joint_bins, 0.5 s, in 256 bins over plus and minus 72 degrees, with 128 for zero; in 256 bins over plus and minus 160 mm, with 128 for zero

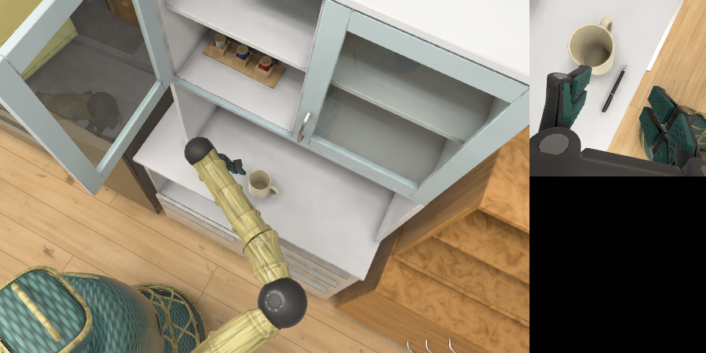R joints 112 -13 85 94 93 95 141, 529 361 163, 37 -17 -91, -56 -83 -7, 73. Torso joints 469. Camera 414 -135 1490, 15 34 -93, 95 -30 5

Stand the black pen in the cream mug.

123 124 123 119 133 132 138 167 127
